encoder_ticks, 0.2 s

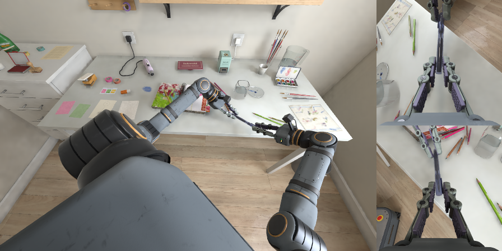R joints 36 -15 61 46 -85 97, 592 102 66, 3 86 -51, 100 -1 6, 16. L joints 14 31 91 75 -75 89, 576 229 63, 42 -68 -60, -89 -16 -43, 12. Torso joints 618. Camera 103 55 592, 39 43 -81, 74 -67 0
2454,1881,2738,2575,1075,3152,16,2203,2399,3079,2907,1197,3056,12,618

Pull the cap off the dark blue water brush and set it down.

2565,1892,2567,2594,1054,3071,0,2199,2409,3084,2906,1202,3065,0,618
